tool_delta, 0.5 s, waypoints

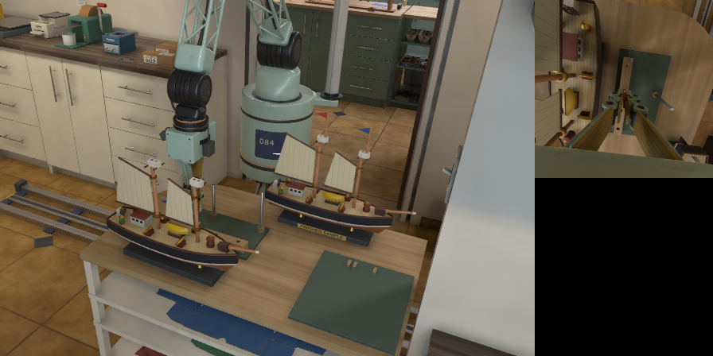R -173 726 1126, 0 100 -1, 40 1 92, 4. Base. Camera 1635, 2 49 87, 100 -4 0

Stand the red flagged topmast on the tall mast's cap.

R513459318499501502496
